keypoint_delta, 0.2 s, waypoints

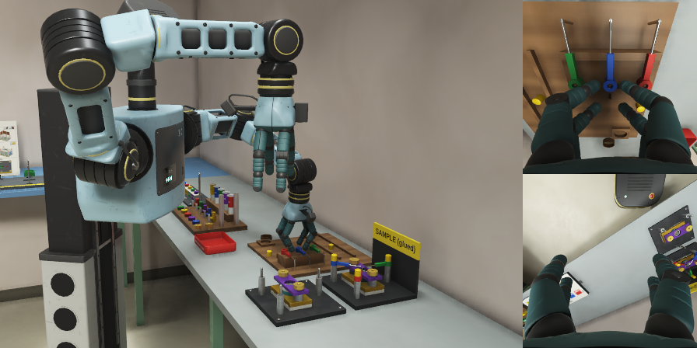R 24 185 893, 0 100 0, 16 0 99, 112, tips 19 -66 131, 19 66 131, -19 66 131, -19 -66 131. L 102 511 1492, -4 99 10, -92 0 -38, 25, tips 19 21 131, 19 -20 131, -19 -20 131, -19 21 131. Base. Camera 566, 0 20 98, 100 -1 0

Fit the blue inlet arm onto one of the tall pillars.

R500500500500500500500500500 L500501500509499504491499496t500492500i500505500m500506500r500494500 B500500500
